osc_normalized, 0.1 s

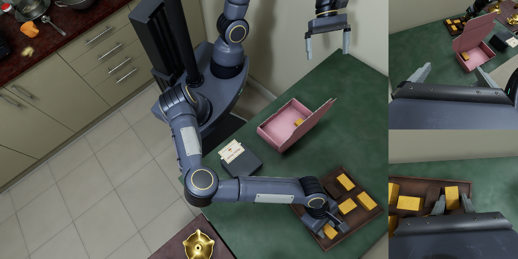R 690 -294 31, 52 -15 -84, -28 -96 0, 39. L 436 224 224, 46 -62 -64, -80 -59 0, 110. Base. Camera 464 -471 931, -37 26 -89, 82 54 -18

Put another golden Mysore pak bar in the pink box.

[0.000, 0.000, 0.000, 0.000, 0.000, 0.000, 0.32, 0.000, 0.000, 0.000, 0.000, 0.000, 0.000, -1.00, 0.000, 0.000, 0.000]
